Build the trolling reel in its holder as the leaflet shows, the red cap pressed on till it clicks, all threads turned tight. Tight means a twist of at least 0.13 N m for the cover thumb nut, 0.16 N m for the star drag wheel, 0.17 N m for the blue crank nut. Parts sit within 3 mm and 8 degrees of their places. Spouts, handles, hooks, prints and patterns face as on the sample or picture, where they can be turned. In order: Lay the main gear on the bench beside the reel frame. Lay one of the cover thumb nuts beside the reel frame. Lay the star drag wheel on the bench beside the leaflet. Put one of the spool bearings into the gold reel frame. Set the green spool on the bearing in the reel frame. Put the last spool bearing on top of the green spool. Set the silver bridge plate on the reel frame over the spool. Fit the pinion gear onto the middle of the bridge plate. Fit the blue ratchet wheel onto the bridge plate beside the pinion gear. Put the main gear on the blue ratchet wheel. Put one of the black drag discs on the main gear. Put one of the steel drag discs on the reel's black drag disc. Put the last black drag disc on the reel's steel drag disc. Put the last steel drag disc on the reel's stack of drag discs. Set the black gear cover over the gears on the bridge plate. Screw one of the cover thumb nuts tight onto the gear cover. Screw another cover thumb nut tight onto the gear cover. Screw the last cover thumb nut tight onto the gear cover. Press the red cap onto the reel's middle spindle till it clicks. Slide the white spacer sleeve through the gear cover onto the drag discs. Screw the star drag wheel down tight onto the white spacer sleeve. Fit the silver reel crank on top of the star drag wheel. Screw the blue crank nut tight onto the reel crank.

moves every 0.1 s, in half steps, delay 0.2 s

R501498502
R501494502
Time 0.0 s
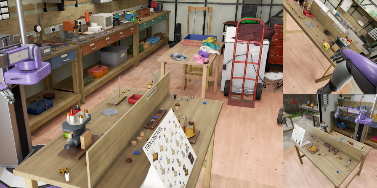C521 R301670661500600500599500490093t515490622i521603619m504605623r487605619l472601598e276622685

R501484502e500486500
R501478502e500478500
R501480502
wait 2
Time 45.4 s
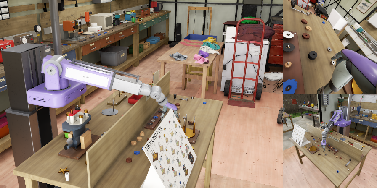C521 R548719705499600500594501533064t515491622i516603619m506537590r492531578l482532570e499662692

R500444483t500509500i499492502
R501416473t500511500i499490503
R500398466t500510499i499491501
R496390456t500511492i500491496
R493390451t500511487i500491490
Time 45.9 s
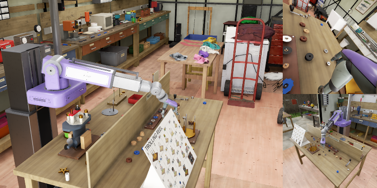C521 R548712703499600500594500534055t515497622i515597620m506537587r492531578l482532570e498654689

R488392443t500509487i501490486
R483396438t501509490i502490487
R474406429t501506495i502490492
R467414422500498500500t501505497i501496497
R459428414t501504498i501497499
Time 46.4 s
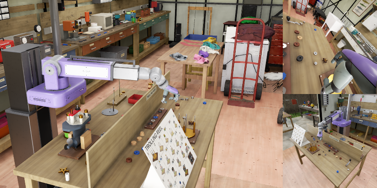C521 R546684689500600500594500533029t515514608i516580608m506537587r492531578l482532570e496632679

R450440408500498500500t500502500i500498500
R443458401500498500500t500505499i501493498m500499498r500499497l501500499
R439472400t500502499i500499500m500499500r500500499l500500501
R434490401500498500500t500504499i500497499m500499499r500500499l501500500
R432502401t500499499i499502501m500500501r500500501l500501501
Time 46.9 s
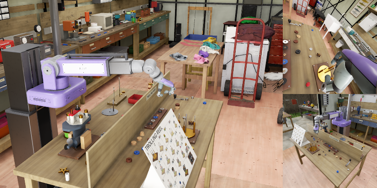C521 R536667668500600500594500535018t517521605i517573605m506536586r492531578l482532570e487619661

R427514403499498501500t500499500
R427520406499498501500
R427524406i500501500l500500501
R426524407
R423522407
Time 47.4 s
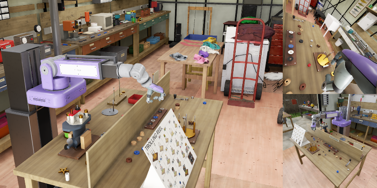C521 R521667647500600500593500536016t517523604i517573605m506536586r492531579l482533570e472620642

R423518410
R423514410499502501500
R422514411500504503500
R420512413500506503500
R419508411499508501500
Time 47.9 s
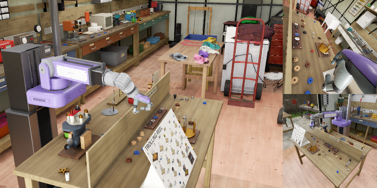C521 R503673624501600500593499536017t517522604i517573605m506536587r492531579l482532571e456624624

R418504413499510501500
R415502416499510501500
R413498417499512501500
R413496417499514501500
R412492418499516501500
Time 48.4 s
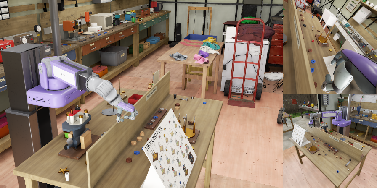C521 R481675600500600501595500530017t517522604i517573605m506536587r492531579l482532571e440626608

R410490420500516500500
R409486421500518500500
R409486424499520501500
R408492428500522503500
R403502433500522503500
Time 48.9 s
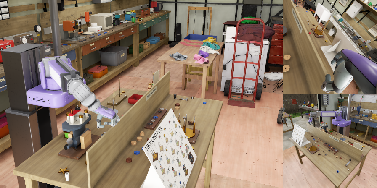C521 R459674580501600501599499517017t517522604i517573605m506536587r492531579l482532571e420625594

R401516438499524501500
R401530447499526501500
R404548458499526501500
R407560469499526501500
R412574481499524501500
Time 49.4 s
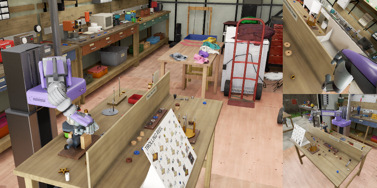C521 R435676564501600501600499497017t517522604i517573605m506536587r492531579l482532571e400626585

R421584492500524503500
R429592503500522503500
R435596512499520501500
R441598517499520501500
R449596520499518501500
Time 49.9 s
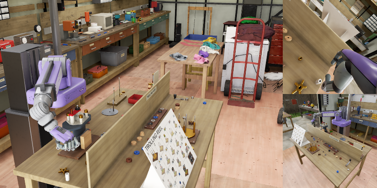C521 R414695559500600501597500477017t517522604i517573605m506536587r492531579l482532571e383641587

R461580520500514500500
R472560517500510500500
R484532510
R496512504
hold
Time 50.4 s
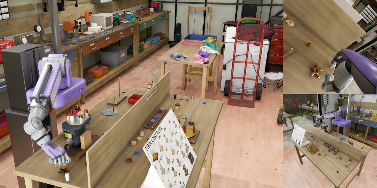C521 R402716564501600501593499464017t517522604i517573605m506536587r492531579l482532571e374659594

hold
hold
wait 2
R503502500
hold
hold
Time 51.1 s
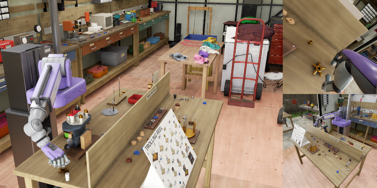C521 R402718564501600500593500463017t517522604i517573605m506536587r492531579l482532571e374660595

hold
R503514508
R507530516499498501500
R509540517
R509540514
R504536510
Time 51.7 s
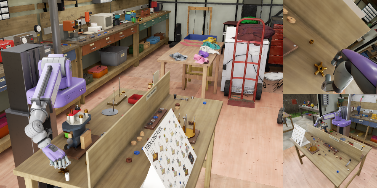C521 R402721565500600500593500463017t517522604i517573605m506536587r492531579l482532571e374662596

R504530507
R501518504
hold
hold
R500502500501498501500t501502500i500499501
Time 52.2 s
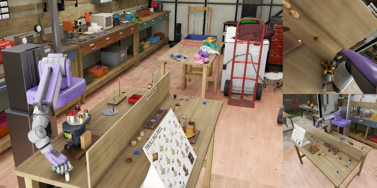C521 R404729568500600500593500464017t517522604i517573605m506536587r492531579l482532571e375669597

Rt501505500i500496501
Rt501508499i501492500
Rt500510500i501489500
Rt500500499i500499500r500500499
Rt500501499i500498499m500499497r500499496l501499497
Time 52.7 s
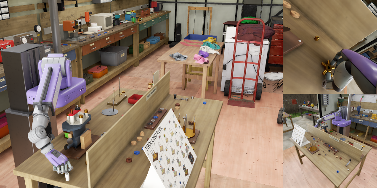C521 R404729567500600500593500464012t517527604i517571605m506536587r492531579l482532571e375669597

Rt501503497i501497498m500498496l502499496
Rt501505498i501495498m500498496r500499496
Rt501506499i501495499m500498496r500499496l502499496
Rt500506499i500495499m500498496r500499496l501499496
Rm500499496r500499496l501499496
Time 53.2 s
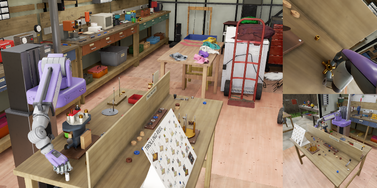C521 R404729568500600500593500464004t518531603i518565603m507534583r492530575l483531567e375669597

Rt500506498i501494499m500499496r500499496l501499496
Ri501494498m500499496r500499496l501500496
Rm500499496r500499496
Rt500507497m500499496r500499496
Rm500500496r500499496l500501498
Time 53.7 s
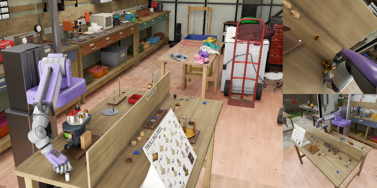C521 R403729568500600500593501464002t518531604i518564604m507532576r492529569l484530560e375669597

R500494500
R500484500
R503466497m500501497r500500497l500500499
R506448491
R513428484500502500500
R518406479
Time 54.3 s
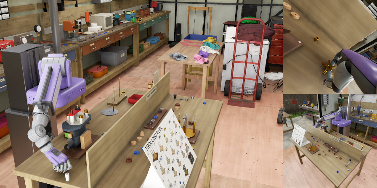C521 R404726567499600500593501465002t517531604i518564604m507532572r492528566l483531557e375667597

R525390477500504500500
R528386477499506499500
R535386479499508499500
R541388481500510500500
R549390484500514500500
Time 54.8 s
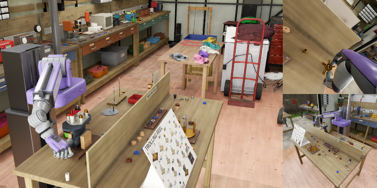C521 R407706563499600500593501463002t517531604i518564604m507533570r492528564l483531556e379648594

R562394488500516500500
R575404495499522499500
R588420502500526497500
R600440512500532497500
R612462521500536500500
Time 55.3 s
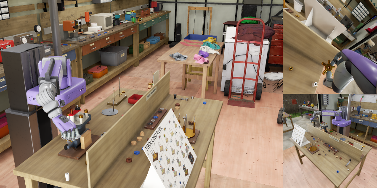C521 R421677559499600500587501451002t517531604i518564604m507533570r492528564l483531556e391627594

R613486531500538500500
R615506538499538499500
R612516543499536499500
R612518546499536499500
R608512550500534497500
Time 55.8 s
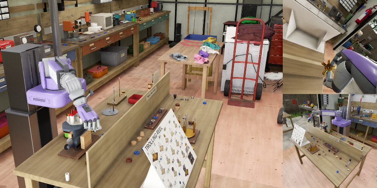C521 R448670564499600501569501427002t517531604i518564604m507533570r492528564l483531556e415621604

R608506556500534497500
R605496562501530499500
R602488565500528500500
R598480569500524500500
R594472573500520497500
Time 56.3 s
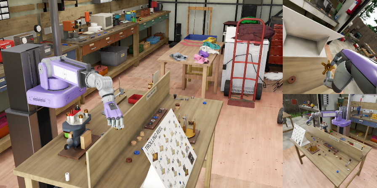C521 R475672577499600500545501411002t517531604i518564604m507533570r492528564l483531556e442623618

R585466576501518499500
R581458577501514499500
R577452579501512499500
R573448583501510499500
R571454584500510500500
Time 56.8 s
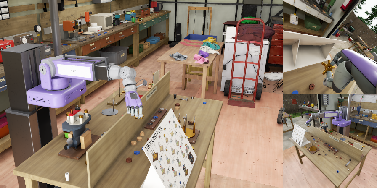C521 R496666593499600500530500405002t517531604i518564604m507533570r492528564l483531556e465617634

R573470586500514500500
R574498582501520499500
R574532573503526500500
R568566559501530501500
R558590546500534500500
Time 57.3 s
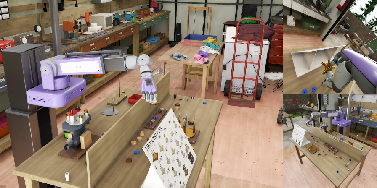C521 R516657616500600500517500401002t517531604i518564604m507533570r492528564l483531556e484610651

R548604534501534499500
R540608522501534499500
R534612514500534500500
R530614510500532500500
R525616506500530500500
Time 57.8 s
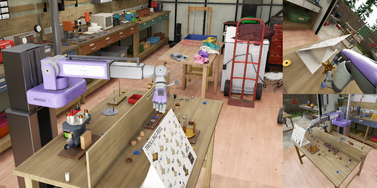C521 R531679627500600500489500401002t517531604i518564604m507533570r492528564l483531556e505628661

R523616503501530499500
R521614501501530499500
R517608500501528501500
R516598499501524501500
R511582497500520500500t502507496i501495498r499501499
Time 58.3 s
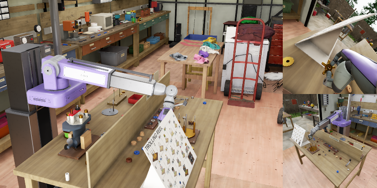C521 R537705629500600500465500406002t517531604i518564604m507533570r492528564l483531556e520653661

R507556499501514499500
R501524499
R499504499500502500500
hold
hold
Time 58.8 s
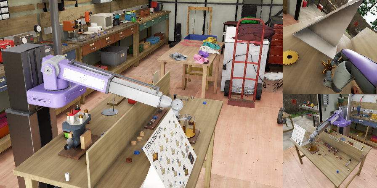C521 R541726629500600501449500414002t519531604i518564604m507533570r492528564l483531556e528669659

hold
hold
R496496499
hold
R496496499
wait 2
R497504500
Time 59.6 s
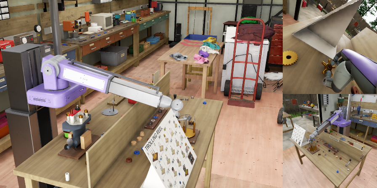C521 R541726628500600500449500414002t519531604i518564604m507533570r492528564l483531556e528669659

R497510500
R499514499
R499514499
hold
R497502500
hold
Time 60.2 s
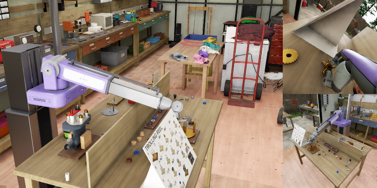C521 R540729628499600500449500414002t519531604i518564604m507533570r492528564l483531556e528672659

hold
Rt499504498i500497499
Rt499500500i500500501r500500501
Rt500499500i500501500r500500501
Rr500500499
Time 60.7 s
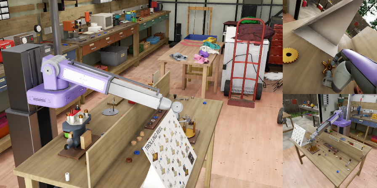C521 R540729629500600500449500414002t518531604i518565604m507533570r492528564l483531556e528672659

Rt501498500i500501500r500500499
Ri500502500
Rt499494500i499506500m500500501r500500501l500500501
Rt498490502i498511501m500501508r500501505l500500505
Rt498493502i498511501m500502509r500501506l500499507
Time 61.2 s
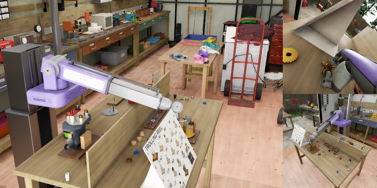C521 R540729629500600500449500414005t519529604i518566604m507533570r492528565l483531556e528672659

Rt499496501i498509501m500502509l499501507
Ri499506500m500502508r499502506l500501505
Rt499500499i499504500m500502507r499502505l500501503
Ri500498500m499502506r499502506l500501507
Rt500503499r500501503
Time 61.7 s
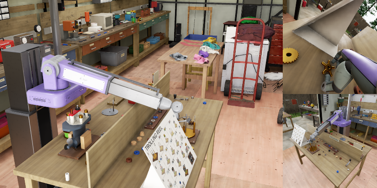C521 R540729629500600500449500414020t517521605i516578605m507535582r492530573l482531564e528672659

Rt501505499i501494499m500499498r500499498l500501501
Rt501507498i501492498m500498496l501499496
Rr500499496l502499496
R499494499t500496501i500500501m500501503r500501502l500501502
R497472500i499503502m500501503r500501503l499502505
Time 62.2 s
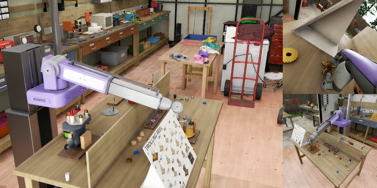C521 R540729629500600500449500414012t517527603i517572604m506535583r491530575l482531566e528672659

R493446501l499502504
R484418504m500501502l500501502
R477400509l500500501
R475390511
R473388513
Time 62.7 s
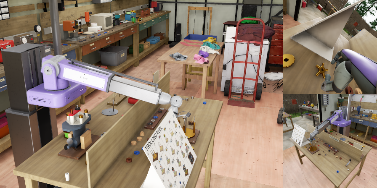C521 R539718629500600500449500414018t517522605i517574605m506536586r491531578l482533569e526664660

R473388513
R473388513l501500501
R475390511
R475390509
R475388506
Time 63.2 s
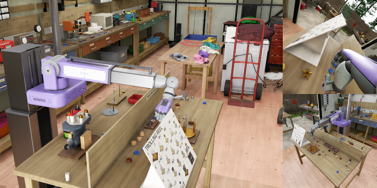C521 R533690632500600500449500414018t517522605i517574605m506536587r491531578l482532570e520641663

R475388503
R476390502
R476396502
R480412503
R487434504
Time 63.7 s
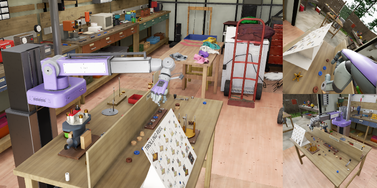C521 R527663634500600500449500414018t517522605i517574605m506536587r491531578l482532570e514617664

R494464503
hold
hold
hold
hold
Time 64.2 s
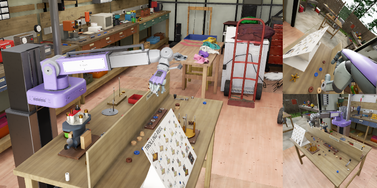C521 R525652635500600500449500414018t517522605i517574605m506536587r491531578l482532570e512606665

hold
R497500497
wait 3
B497500500
B487500500
B473500500
